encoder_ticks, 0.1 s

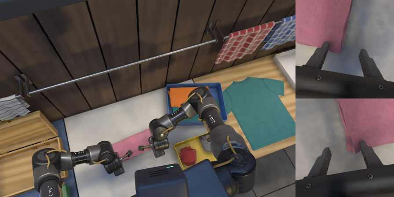R joints 56 22 -111 108 -61 -46 81, 327 -133 41, 11 6 -99, 99 -3 11, 60. L joints 58 12 -114 103 -61 -43 84, 332 76 41, 11 -7 -99, -99 3 -11, 63. Torso joints 883. Camera 111 13 1284, 37 -18 -91, -42 -91 0
2685,2298,788,3278,1359,1524,2967,60,2713,2186,756,3219,1352,1562,3005,63,883

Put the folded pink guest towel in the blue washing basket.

2693,2289,795,3248,1355,1543,2952,57,2717,2173,761,3189,1344,1574,3002,59,883
